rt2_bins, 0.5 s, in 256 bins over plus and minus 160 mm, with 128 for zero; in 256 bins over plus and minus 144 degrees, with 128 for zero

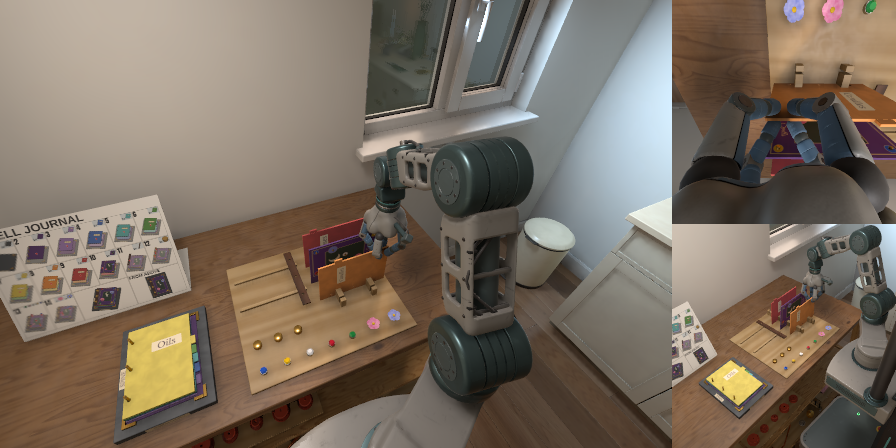R 521 -176 152, 1 0 -100, 66 75 0, 19, tips 0 -19 158, 19 0 158, 0 19 158, -19 0 157. Base. Camera 18 135 793, 69 -24 -69, -33 -94 0

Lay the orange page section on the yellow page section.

0 128 128 128 128 128 128 255 128 139 124 114 128 122 128 113 122 141 128 122 128 128 128
